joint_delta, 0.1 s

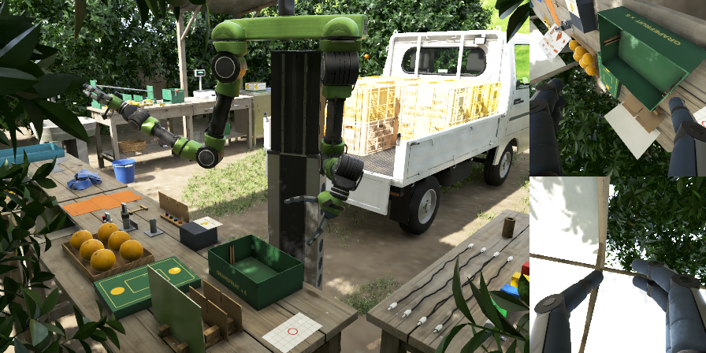R joints 77 9 112 -38 4 -37, 300 -760 1444, 75 -36 55, 55 81 -22, 36, tips 0 -27 145, 12 26 147, -12 26 147. L joints 24 -19 128 21 -94 -114, 377 187 1054, 20 -80 -57, 31 60 -73, 126, tips 0 75 145, 12 -74 147, -12 -74 147. Torso joints 783. Base. Camera 1523 578 1590, -87 -39 -30, -41 91 -1

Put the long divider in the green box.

R538481512542371461501t500500501i500500500m500500500 B500500500
